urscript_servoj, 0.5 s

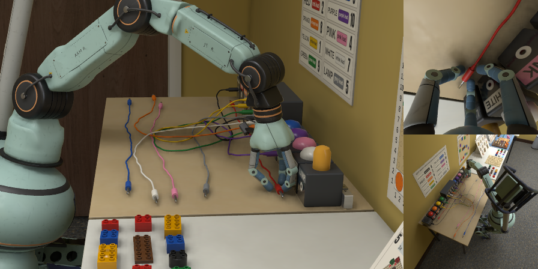R joints 60 38 68 21 60 -49, 375 -538 758, 17 -8 -98, 93 -32 19, 25, tips 0 -20 146, 18 11 146, -18 11 146. Torso joints 26. Base. Camera -372 -1710 1292, 41 86 -29, 90 -43 1
servoj([1.0435, 0.6551, 1.1865, 0.3687, 1.0443, -0.8491])
rq_move(209)
set_thumb([0.000, -0.020, 0.146])
set_index([0.018, 0.011, 0.146])
set_middle([-0.018, 0.011, 0.146])
set_torso([0.026])
set_base([0.000, 0.000, 0.0000])

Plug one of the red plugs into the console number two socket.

servoj([1.0143, 0.7385, 1.0156, 0.2415, 1.2297, -0.7451])
rq_move(208)
set_thumb([0.000, -0.021, 0.147])
set_middle([-0.018, 0.010, 0.146])
